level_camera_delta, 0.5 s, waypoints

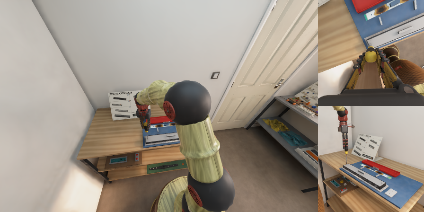R -101 671 500, 1 100 0, 98 -1 -21, 30. Camera 900, 0 67 74, 100 0 0

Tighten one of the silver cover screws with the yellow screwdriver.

R501500501500478500470
